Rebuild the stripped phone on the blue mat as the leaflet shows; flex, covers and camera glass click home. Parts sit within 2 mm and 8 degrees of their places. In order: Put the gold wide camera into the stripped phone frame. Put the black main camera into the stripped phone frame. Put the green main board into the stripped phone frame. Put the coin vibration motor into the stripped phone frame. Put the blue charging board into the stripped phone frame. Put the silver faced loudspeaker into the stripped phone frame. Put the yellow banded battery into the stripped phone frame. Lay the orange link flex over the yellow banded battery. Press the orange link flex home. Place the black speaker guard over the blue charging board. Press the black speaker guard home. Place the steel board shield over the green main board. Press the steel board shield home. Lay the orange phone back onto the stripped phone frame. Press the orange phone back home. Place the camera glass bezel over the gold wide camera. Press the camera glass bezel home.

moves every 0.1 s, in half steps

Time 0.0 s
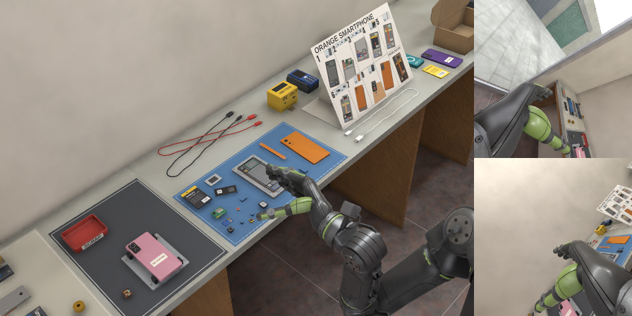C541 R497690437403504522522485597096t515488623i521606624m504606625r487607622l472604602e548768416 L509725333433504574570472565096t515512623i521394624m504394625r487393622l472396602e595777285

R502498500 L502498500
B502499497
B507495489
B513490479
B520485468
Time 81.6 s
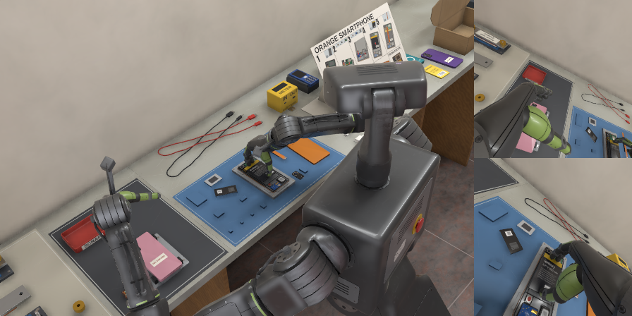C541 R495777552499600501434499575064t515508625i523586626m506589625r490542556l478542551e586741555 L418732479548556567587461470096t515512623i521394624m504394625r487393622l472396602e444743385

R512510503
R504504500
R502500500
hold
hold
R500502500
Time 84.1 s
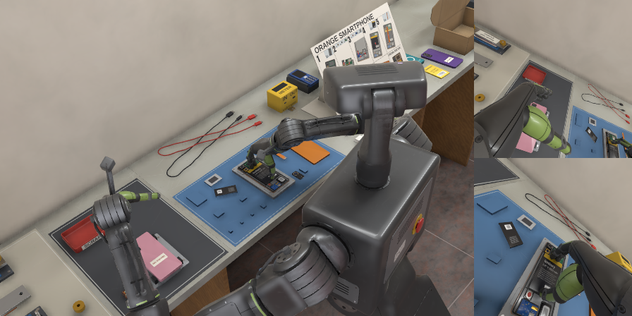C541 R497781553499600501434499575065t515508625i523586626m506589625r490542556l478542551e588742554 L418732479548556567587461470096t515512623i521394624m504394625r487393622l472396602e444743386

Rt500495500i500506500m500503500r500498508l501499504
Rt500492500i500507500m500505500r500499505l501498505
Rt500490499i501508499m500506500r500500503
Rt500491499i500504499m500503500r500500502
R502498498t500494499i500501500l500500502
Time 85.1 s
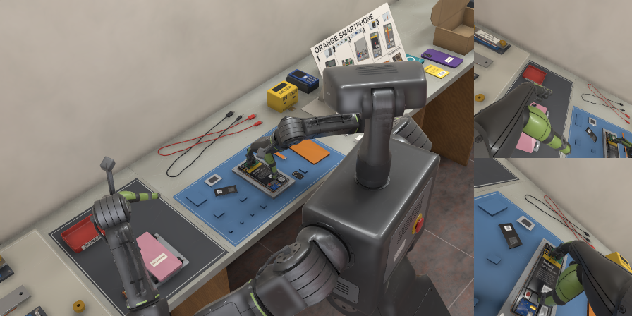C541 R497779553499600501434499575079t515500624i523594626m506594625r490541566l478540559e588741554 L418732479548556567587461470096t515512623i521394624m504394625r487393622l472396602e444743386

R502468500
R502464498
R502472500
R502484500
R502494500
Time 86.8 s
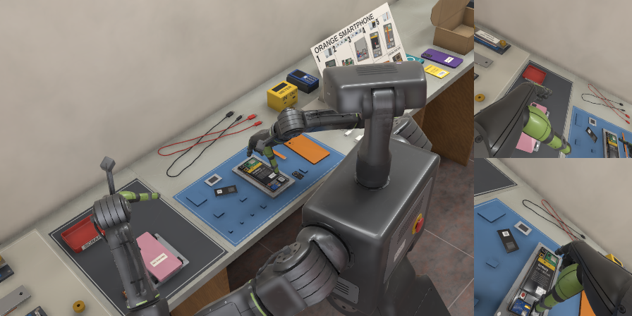C541 R497773553499600501434499575072t515488623i515604624m506544576r490540566l479539559e587739556 L418732479548556567587461470096t515512623i521394624m504394625r487393622l472396602e444743385

R502496498t500512501i500490501
R504494496500502500500i500488501m500500499
R507494493498514500500t500513501i500487500
R511496493498526498500t500509497i500489491
R513498491498538498500t500511490i500487484
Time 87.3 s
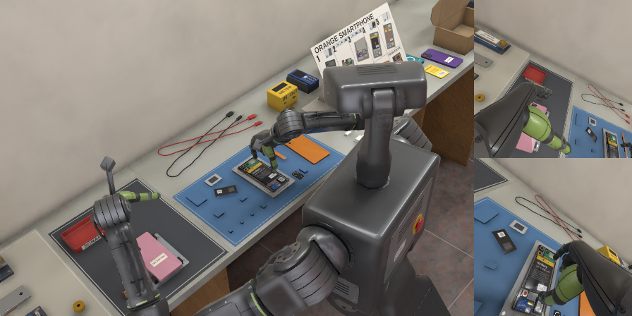C541 R499772552500600500445500583045t515504623i515585621m506544574r490540566l479539559e585740555 L418732479548556567587461470096t515512623i521394624m504394625r487393622l472396602e444743385

R515500489496546498500t501513483i501489484e463516493
R517504486496554498500t501510485i500497492e457518490
R517508488496558496500t500504492i500499497e453518488
R513510489494558497500t499501500e455480508
R511512489494554499500t500503501i501495498m500500498r500500498l500500499e461430532
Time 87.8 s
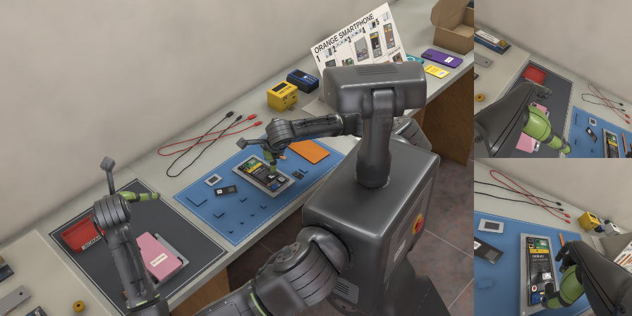C541 R502774548500600496488504599030t516515608i516578608m506544574r490540566l479539559e574742554 L418732479548556567587461470096t515512623i521394624m504394625r487393622l472396602e444743386

R513512491494558499500t500502499i500499500m500499500r500499500l500501500e459410534
R515516493494564499500t501506497i501496498m500500498r500500498l500500498e456422522
R514518495494564501500t500499498i500502500m500500501r500500501l500500501e455444508
R510518495494564501500e464464503
R508518495494558501500e470484497
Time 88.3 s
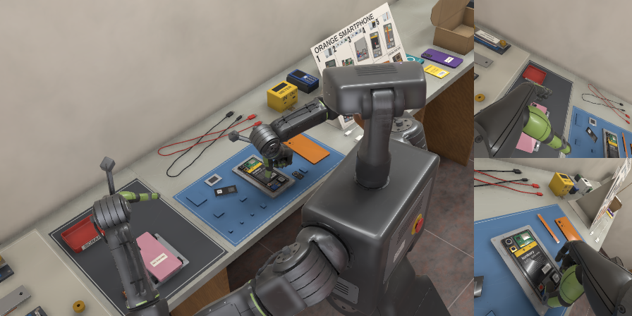C541 R505779547495600493549508587028t516517607i516577607m506544574r490540566l479539560e563724559 L418732479548556567587461470096t515512623i521394624m504394625r487393622l472396602e444743386

R506516495496552500500e478496496
R504514498498546502500e484502495
R502512500498538502500e488504495
R504508500498524500500e494500499
R502504498e496496500
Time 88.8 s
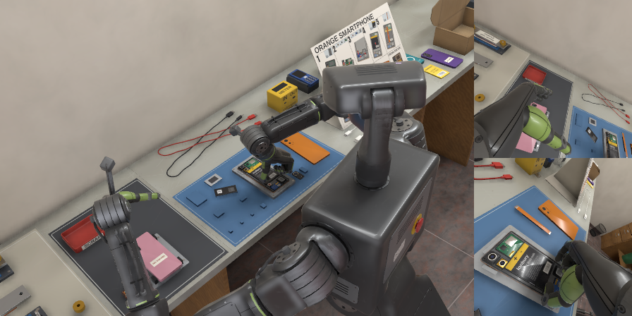C541 R505782547492599494575510566029t516517607i516577607m506544574r490540566l479539560e559724559 L418732479548556567587461470096t515512623i521394624m504394625r487393622l472396602e444743385

R502504498e494492501
R502508498e496492500
R502508498e496492500
R500502498e494490501
R498500496e492488501
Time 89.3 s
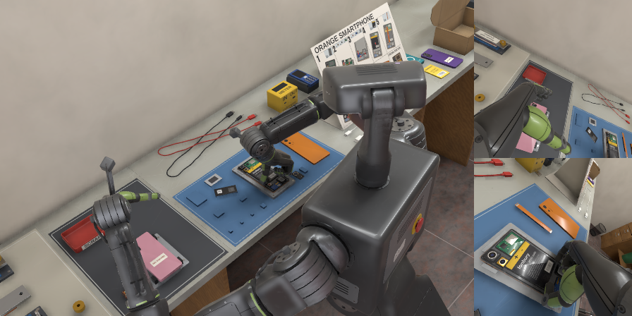C541 R505784546492599494575510566029t516517607i516577607m506544574r490540566l478539560e558721559 L418732479548556567587461470096t515512623i521394624m504394625r487393622l472396602e445743385

Re492488501
hold
hold
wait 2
R504496502
R504492502e502484504
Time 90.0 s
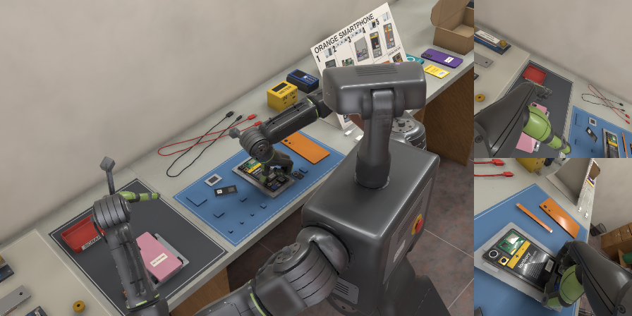C541 R505784546492599494575510566029t516517607i516577607m506544574r490540566l478539560e558720559 L418732479548556567587461470096t515512623i521394624m504394625r487393622l472396602e444743386

R504486500e496478502
R502484500e496478502
R502488500e500488502
Re498494500
hold
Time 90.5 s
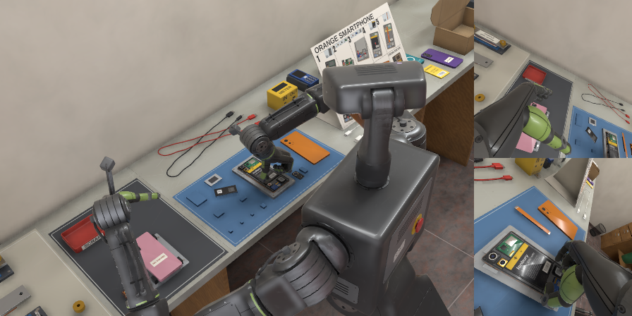C541 R505781546492599494575511566029t516517607i516578607m506544574r490540566l479539560e557715560 L418732479548556567587461470096t515512623i521394624m504394625r487393622l472396602e444743385

hold
Rt500501500i500499500
R502494500t501512500i501488500
R502490502500498500500t500502500i500498500l500500499e498480502
R501486508500486500500t501502500i501497500l501500500e500466504
R497482514500472500500t501503500i500499500
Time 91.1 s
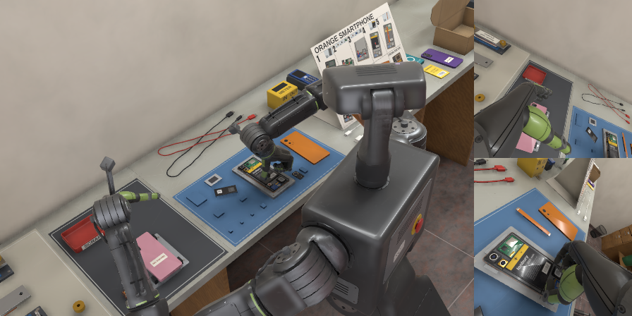C541 R505780547492599493572511569022t516521607i517573608m506544574r490540566l479539559e557711560 L418732479548556567587461470096t515512623i521394624m504394625r487393622l472396602e444743386

R496484522502460500500t500500499i501494499m500500499r500500499l500500499
R497486530502454500500t500501500i500496500m500500501r500500501l499500500
R495488535502448500500t500503499i500496500r500500501l500500501
R493490535502440500500t501504500m500500501r500500501l501500501
R493492535502434502500l501500500e543482508
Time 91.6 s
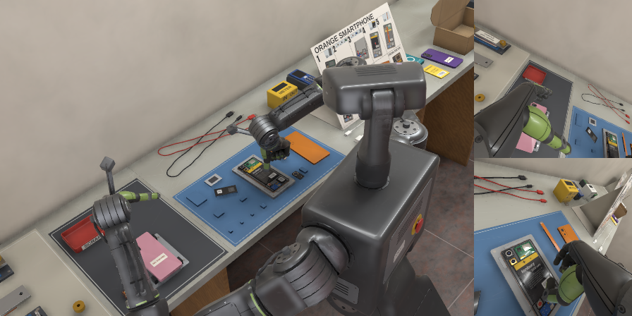C541 R503777556497600491534509594015t517526606i517567608m506544575r490540567l479539560e565707562 L418732479548556567587461470096t515512623i521394624m504394625r487393622l472396602e444743386

R493492535502432502500t500499500i500499500r500500499e551486509
R493492535504428502500t500502499i501496499m500500498r500500498l500500499e559494509
R493494537504424502500t500502500i500499500m500500499r500500499
R493494535504420502500t500502499i500498499
R495498535504418502500t500501501i499502501m500500501r500500501l500500501
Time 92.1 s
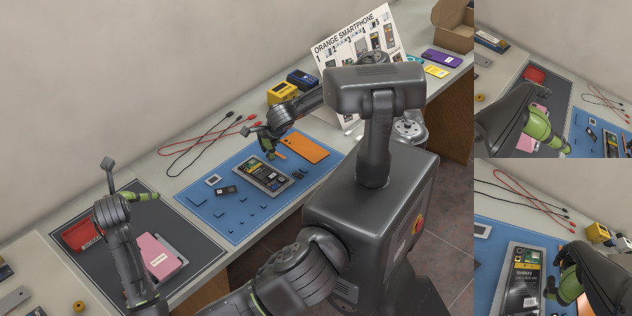C541 R501776565502600493473508596011t517528606i518564607m506544573r490540565l479539559e581705564 L418732479548556567587461470096t515512623i521394624m504394625r487393622l472396602e444743386

R493498535502418504500
R493498535502420504500e548494496 Le500500502
R495498533502426504500e532492495
R495498531500432504500e518494498 Le500500500
R495502529500436504500
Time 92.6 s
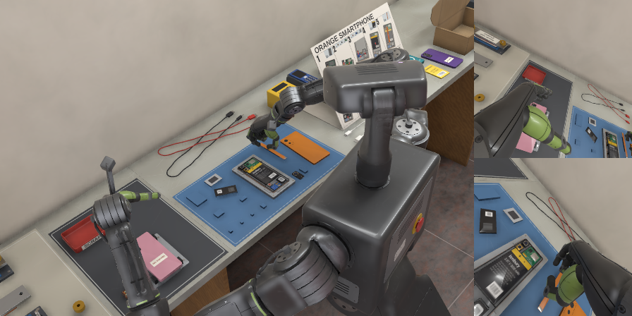C541 R500776575505600497412506548011t517529607i517566608m506544574r490540566l479539560e592704563 L418732479548556567587461470096t515512623i521394624m504394625r487393622l472396602e445743385

R494500527502440504500
R496500526504444504500
R495502529502444504500
R495504529502442502500e472538503 Le500500500
R495506529502440502500
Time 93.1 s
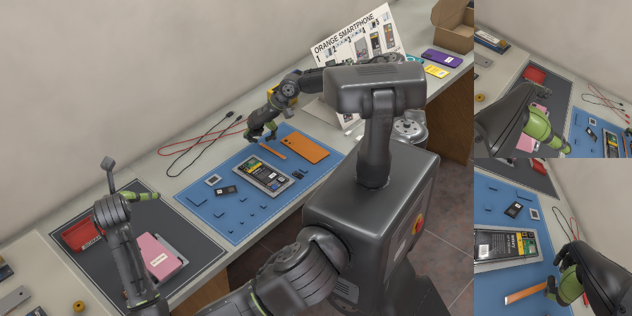C541 R498777584504600500400504495011t517529607i517566608m506544574r490540566l479539560e589708563 L418732479548556567587461470096t515512623i521394624m504394625r487393622l472396602e444743385

R495510531500438504500
R493510533500440504500
R495512529500444502500
R496514522500452502500
R497514516500460502500
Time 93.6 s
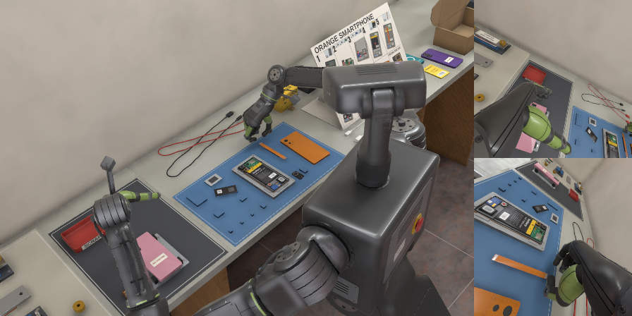C541 R497781592501600500416501445011t517529607i517566608m506544574r490540566l479539560e571717562 L418732479548556567587461470096t515512623i521394624m504394625r487393622l472396602e444743385

R499512510502470502500
R500510502502484500500
R502504500
hold
hold
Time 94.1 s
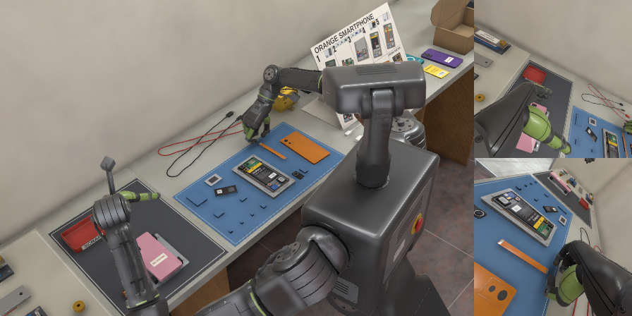C541 R496783593501600500425501434011t517529607i517566608m506544574r490540566l479539560e563719561 L418732479548556567587461470096t515512623i521394624m504394625r487393622l472396602e444743385

hold
hold
hold
R500496496
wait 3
R506500495
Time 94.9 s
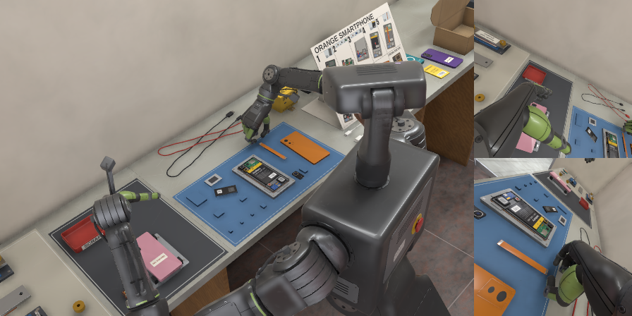C541 R496783593501600501425501434011t517529607i517566608m506544574r490540566l479539560e563719561 L418732479548556567587461470096t515512623i521394624m504394625r487393622l472396602e444743385

R507502493498500498500
hold
hold
hold
R504506498
R504512498
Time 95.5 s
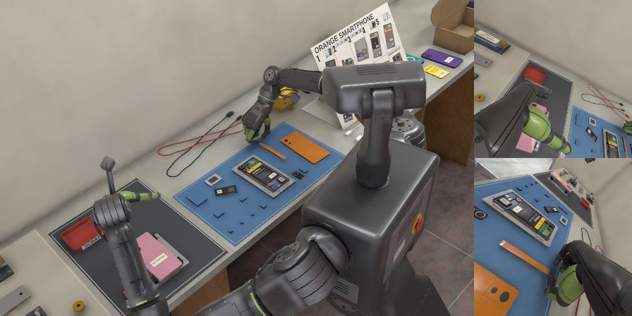C541 R497784592502600500425501434011t517529607i517566608m506544574r490540566l479539560e564720560 L418732479548556567587461470096t515512623i521394624m504394625r487393622l472396602e444743385

R502512498
R500510496
R502506496
R502502498
hold
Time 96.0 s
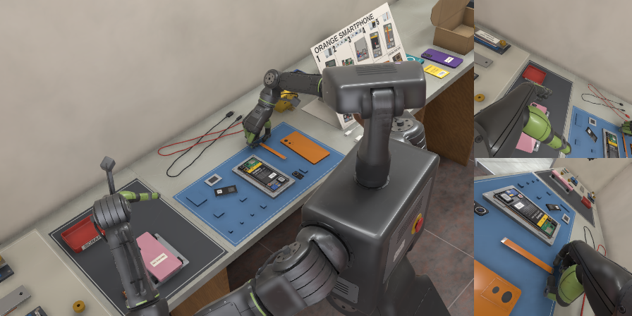C541 R497787592502600499425501434011t517529607i517566608m506544574r490540566l479539560e563721560 L418732479548556567587461470096t515512623i521394624m504394625r487393622l472396602e444743385

hold
R502498498t501505500i501495500
hold
Rt500504500i501494500
Ri501494500
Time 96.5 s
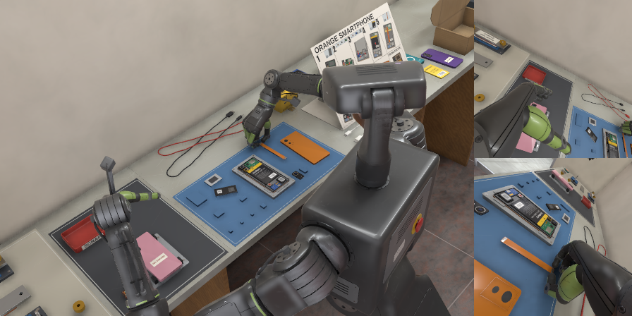C541 R497787592502600500425501434004t518533607i518561608m506544574r490540566l479539560e563721560 L418732479548556567587461470096t515512623i521394624m504394625r487393622l472396602e444743385

Ri500494500
Rt500501500i500494500
Rt500503499i500494499
Rt500501499i500499499
Rt501502498i501497498m500500499r500500499l500500499
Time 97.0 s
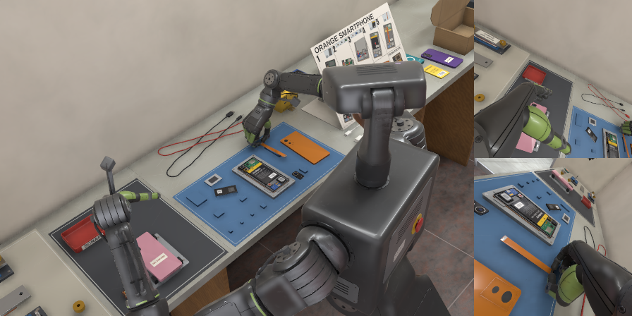C541 R497787592502600499425501434001t517533607i518556609m506544574r490540566l479539560e563721560 L418732479548556567587461470096t515512623i521394624m504394625r487393622l472396602e444743385

Rt501504497i501496497m500500497r500500497l501500497
hold
R502494498t500504498i501494497m500500497r500500497
R502490498m500500497r500500497l501500497
R502486498m500500497
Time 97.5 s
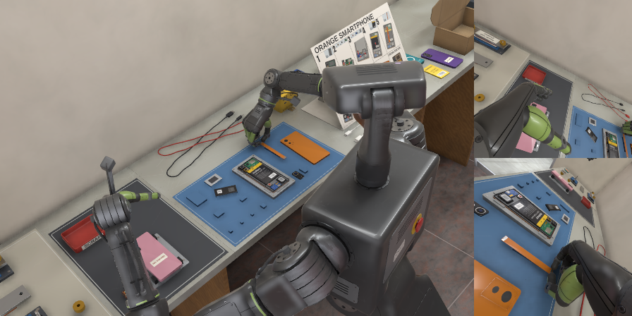C541 R497786592502600500425501434001t518534607i519556609m507544570r490540562l479539556e563721560 L418732479548556567587461470096t515512623i521394624m504394625r487393622l472396602e444743385

R502484498m500500497r500500497
R502480498m500500497r500500497l500500498
R502480496
R502486496m500500497r500501498l500501498
R502494498
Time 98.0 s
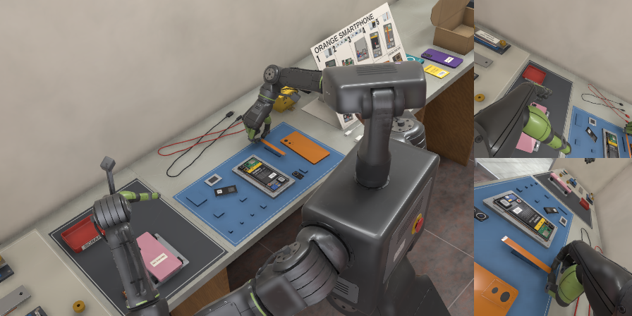C541 R497783592502600500425501434001t518534607i519556609m507544565r490540559l479540553e564719561 L418732479548556567587461470096t515512623i521394624m504394625r487393622l472396602e444743385

hold
Rm500501499r499501499l500501499
R502496496
R499486488
R496476480e512482505
R491474463
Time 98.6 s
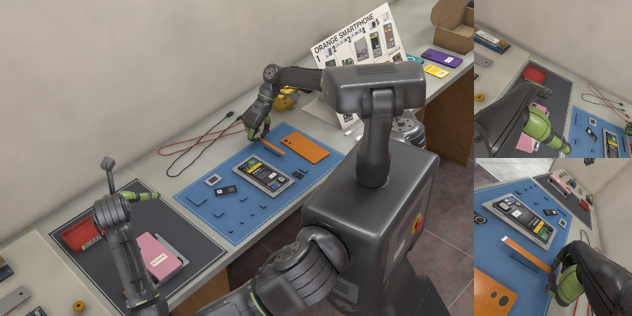C541 R497781591502600499425501434002t518534607i519556609m507545564r490541558l479541552e566717561 L418732479548556567587461470096t515512623i521394624m504394625r487393622l472396602e444743385

R487478443500498502500
R481484425
R478492416500498502500
R478500416500496502500e512498501
R479508424498496502500e500498500
